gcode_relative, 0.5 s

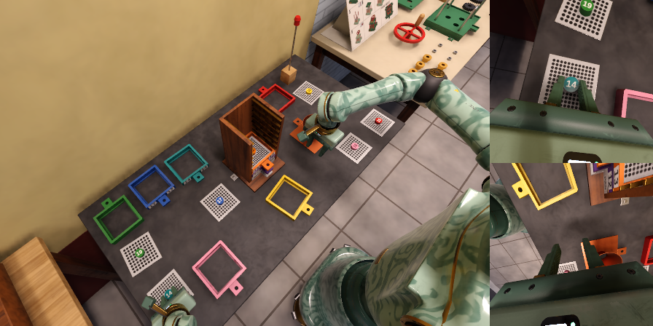R 507 -128 156, 0 0 -100, 100 -3 0, 42. L 535 512 19, 57 -1 -82, -3 -100 -1, 27. Base. Camera 355 352 895, 34 -33 -88, -71 -70 -1

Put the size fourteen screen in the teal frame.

T2 G91 G1 X5.4 Y-5.1 Z25.1 A-0.3 B0.1 C0.5 S12.6
